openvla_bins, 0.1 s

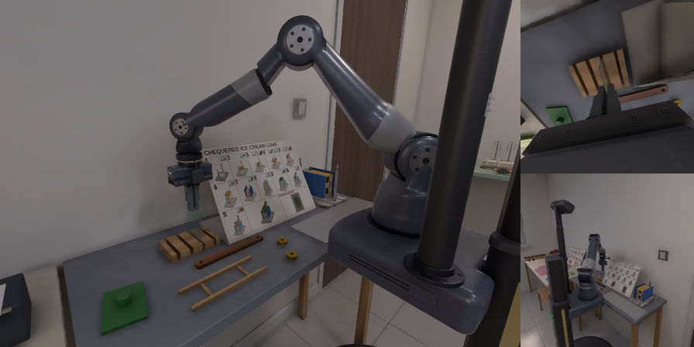R -191 92 696, 0 97 25, 75 -17 64, 5. Base. Camera 385, 0 -97 -25

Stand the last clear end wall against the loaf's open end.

128 125 127 128 128 128 0 128 128 128
